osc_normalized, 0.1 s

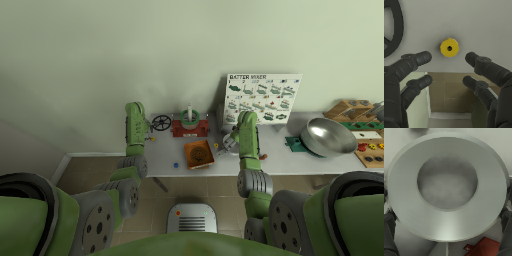R 505 -276 67, 0 0 -100, -50 87 0, 126, tips 19 -79 143, 18 78 144, -18 77 144, -18 -79 143. L 575 298 63, 0 0 -100, -100 -1 0, 43, tips 19 30 147, 18 -29 147, -18 -30 147, -18 30 147. Base. Head 0 55. Camera 107 0 810, 58 0 -82, 0 -100 0

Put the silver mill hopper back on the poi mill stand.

[0.000, 0.000, 0.000, 0.000, 0.000, 0.000, -0.98, 0.000, 0.000, 0.000, 0.000, 0.000, 0.000, 0.000, 0.000, 0.000, 0.000, 0.000, 0.000, 0.000, 0.000, 0.000, 0.000, 0.000, 0.000, 0.32, 0.000, 0.000, 0.000, 0.000, 0.000, 0.000, 0.000, 0.000, 0.000, 0.000, 0.000, 0.000, 0.000, 0.000, 0.000, 0.000, 0.000]
